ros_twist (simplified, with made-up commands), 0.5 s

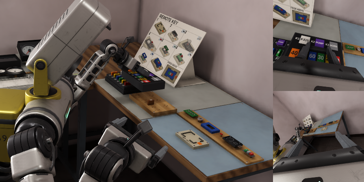R 327 -262 288, 38 91 -15, 83 -41 -37, 110. L 345 637 133, 71 40 -58, 49 -87 0, 55. Base. Camera 284 -1225 792, 2 93 -37, 100 1 7

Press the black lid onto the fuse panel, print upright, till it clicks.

right_twist: {linear: {x: 0.000, y: 0.000, z: 0.000}, angular: {x: 0.00, y: 0.00, z: 0.00}}
right_gripper: {position: 0.110}
left_twist: {linear: {x: -0.028, y: 0.055, z: -0.002}, angular: {x: 0.00, y: 0.00, z: 0.00}}
left_gripper: {position: 0.045}
cmd_vel: {linear: {x: 0.000, y: 0.000}, angular: {z: 0.000}}
